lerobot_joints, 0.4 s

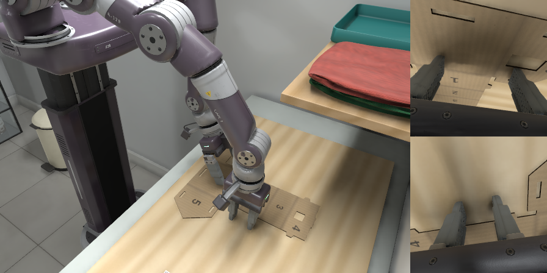R joints -9 85 17 45 0 34 -81, 536 -117 21, -1 0 -100, -100 1 1, 40. L joints -33 70 29 83 31 -26 2, 431 7 28, 43 0 -90, 1 100 0, 94. Torso joints 883. Base. Camera 715 -572 646, -42 67 -61, 84 53 0
{"right_j1.pos": -8.5, "right_j2.pos": 85.3, "right_j3.pos": 16.7, "right_j4.pos": 44.7, "right_j5.pos": 0.3, "right_j6.pos": 33.9, "right_j7.pos": -81.1, "right_grip.pos": 42, "left_j1.pos": -33.1, "left_j2.pos": 70.1, "left_j3.pos": 28.7, "left_j4.pos": 82.6, "left_j5.pos": 30.9, "left_j6.pos": -26.4, "left_j7.pos": 2.1, "left_grip.pos": 100, "t1.pos": 883.0, "forward.pos": 0.0, "left.pos": 0.0, "turn_left.pos": 0.0}

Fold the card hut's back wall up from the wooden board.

{"right_j1.pos": -8.5, "right_j2.pos": 87.1, "right_j3.pos": 15.8, "right_j4.pos": 43.2, "right_j5.pos": 0.5, "right_j6.pos": 34.7, "right_j7.pos": -81.3, "right_grip.pos": 42, "left_j1.pos": -32.6, "left_j2.pos": 71.2, "left_j3.pos": 28.6, "left_j4.pos": 81.3, "left_j5.pos": 29.7, "left_j6.pos": -25.7, "left_j7.pos": 2.7, "left_grip.pos": 100, "t1.pos": 881.5, "forward.pos": 0.1, "left.pos": 0.0, "turn_left.pos": 0.0}
